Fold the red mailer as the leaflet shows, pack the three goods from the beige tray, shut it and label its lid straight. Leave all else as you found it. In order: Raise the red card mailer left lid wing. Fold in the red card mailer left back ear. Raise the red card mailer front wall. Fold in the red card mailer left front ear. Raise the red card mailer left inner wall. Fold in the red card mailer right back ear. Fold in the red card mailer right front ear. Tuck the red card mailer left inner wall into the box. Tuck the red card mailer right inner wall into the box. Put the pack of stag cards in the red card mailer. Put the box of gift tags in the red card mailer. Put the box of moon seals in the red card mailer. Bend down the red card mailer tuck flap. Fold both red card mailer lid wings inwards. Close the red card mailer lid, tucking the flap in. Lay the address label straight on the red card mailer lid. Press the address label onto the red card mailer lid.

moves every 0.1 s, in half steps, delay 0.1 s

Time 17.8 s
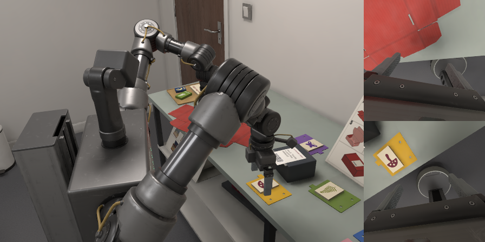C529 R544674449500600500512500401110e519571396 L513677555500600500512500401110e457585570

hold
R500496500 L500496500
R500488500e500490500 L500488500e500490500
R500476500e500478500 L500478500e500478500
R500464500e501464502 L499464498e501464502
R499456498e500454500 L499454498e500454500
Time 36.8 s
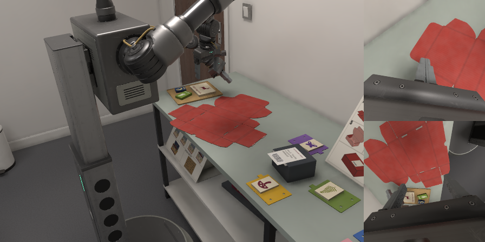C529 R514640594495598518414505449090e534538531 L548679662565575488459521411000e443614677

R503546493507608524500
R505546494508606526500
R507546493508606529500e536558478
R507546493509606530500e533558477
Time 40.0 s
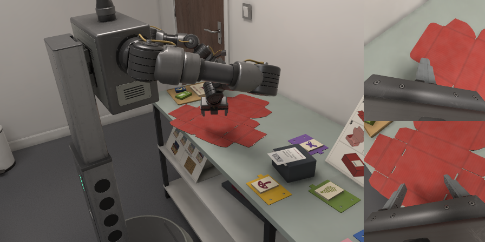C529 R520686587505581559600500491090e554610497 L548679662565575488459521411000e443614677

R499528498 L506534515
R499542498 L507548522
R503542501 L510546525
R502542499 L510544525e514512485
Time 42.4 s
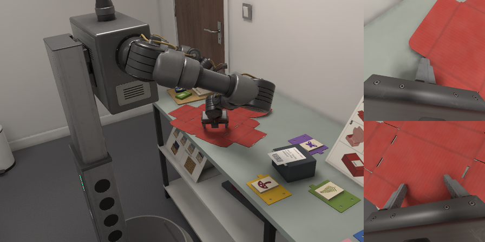C529 R521702587505580560600500491090e550622494 L550696667566575490461522411000e447623670

L477402463
L468404454e464454539
L463406450
L457414444
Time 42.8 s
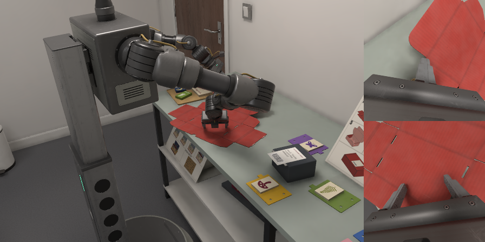C529 R521702587505580560600500491090e550622494 L545678663566575490461522411000e441615677

L456422443
L463438453
L478462471
L504506509
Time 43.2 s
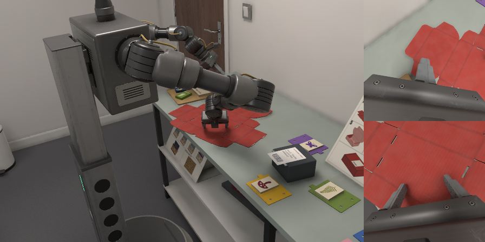C529 R521702587505580560600500491090e550622494 L538665653565575489460521411000e435609682

L533544538
L550576555
L554590558
L548598552
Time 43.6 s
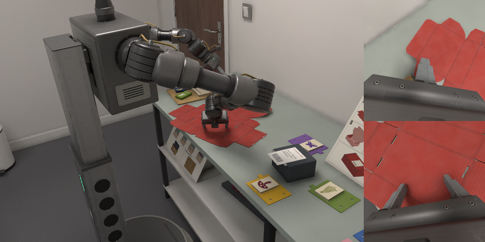C529 R521702587505580560600500491090e550622494 L543673659565575488460520411000e437611681

L542598547e543534463
L532588539e540530466
L524572532e533524470
L514548520
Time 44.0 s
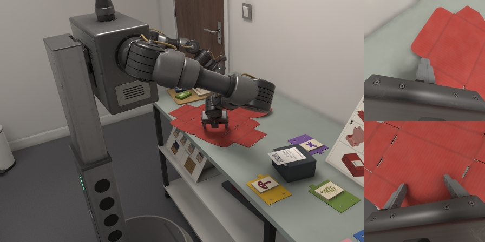C529 R521702587505580560600500491090e550622494 L550689667565575488460520411000e445617674

hold
L505504504
hold
hold
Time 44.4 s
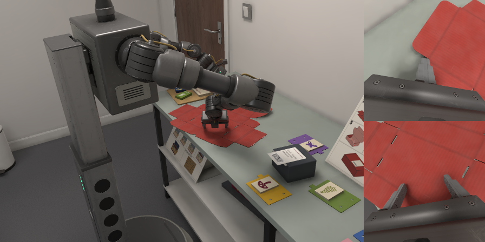C529 R521702587505580560600500491090e550622494 L551693669565575488460521411000e447620672

L503504501
hold
L504506502
L505506504
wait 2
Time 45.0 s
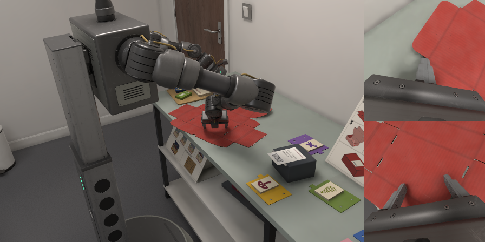C529 R521702587505580560600500491090e550622494 L551693669565575488460521411000e448620671

hold
L501522504496502501500
L500538507491502504500
L498552508487502506500
L500546507487500506500
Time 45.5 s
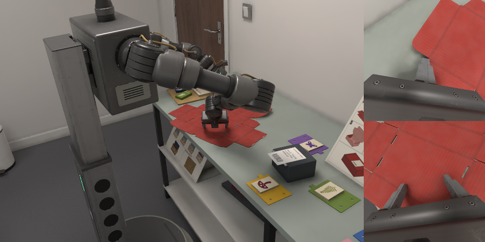C529 R521702587505580560600500491090e550622494 L551696669565575486459518411000e449621670

L494534499
L490516492497500502500
L490490490497500502500
L492468491495502503500
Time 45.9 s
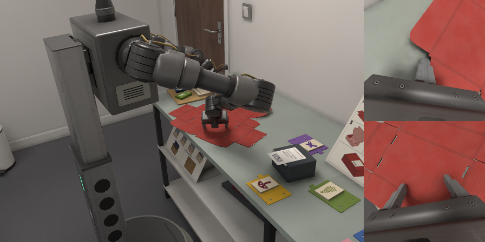C529 R521702587505580560600500491090e550622494 L550702669563576482458512410000e452623667

L488444486492506506500
L482428481489510505500
L476416473486516507500
L469414465486520507500
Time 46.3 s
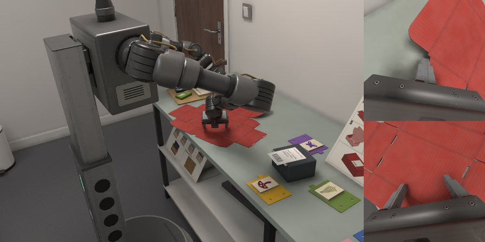C529 R520702587505580560600500491090e550622494 L548693667560576477456508411000e448619671

L463414460490524507500
L457420454495524503500e466452535
L452426451498524501500
L448434446498524501500
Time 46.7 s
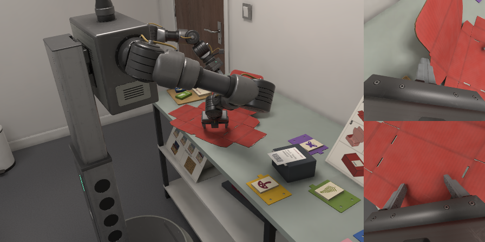C529 R520702587505580560600500491090e550622494 L541677660554577464444501417000e444610678

L445442441498524501500
L441450439498524501500
L436460435498518501500
L434468431498512501500
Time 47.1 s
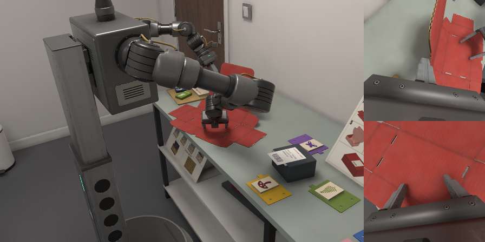C529 R520702587505580560600500491090e550622494 L530665649548577457433501426000e436605683

L431480431
L431490431
L431502431e455508512
L431512431e460512508
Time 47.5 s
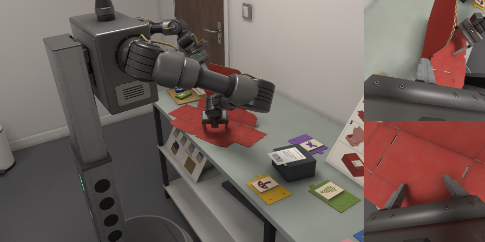C529 R520702587505580560600500491090e550622494 L517660636546577455429501430000e427605686

L431522431e465516505
L437528436
L456524457
L487512487
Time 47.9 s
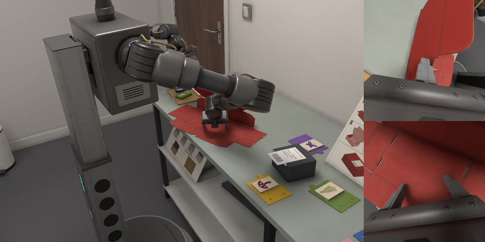C529 R520702587505580560600500491090e550622494 L504662623545577455429500430000e421607687

L530492530
L565480562
L588480583
L594492588500500500500
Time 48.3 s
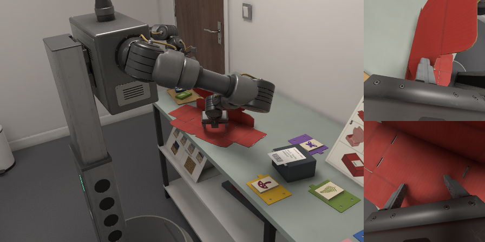C529 R520702587505580560600500491090e550622494 L506661625545577454429500430000e421607687

L591508588500498500500
L591520588500496500500
L589536587500490500500e557498480
L588548586500484500500
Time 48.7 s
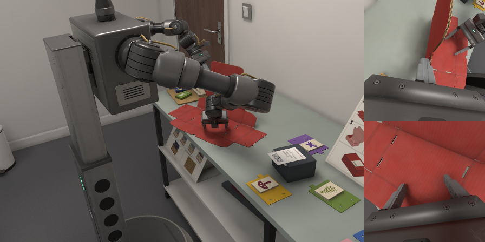C529 R520702587505580560600500491090e550622494 L522661641545576454429500429000e431605685

L584562583502478499500
L577570578502474499500
L569574572502476499500
L559566561500478500500
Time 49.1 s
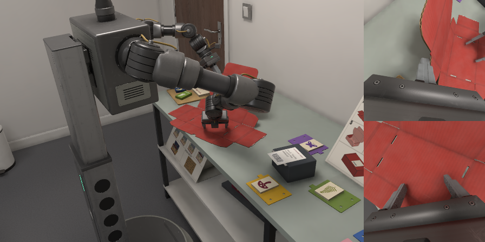C529 R520702587505580560600500491090e550622494 L537671656551576460438500422000e441607680

L540544541
L520522518
L506508505503498501500
hold
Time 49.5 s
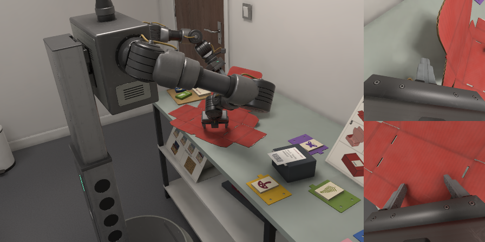C529 R520702587505580560600500491090e550622494 L545679664554576464445499416000e449610675

hold
hold
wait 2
L503502505
hold
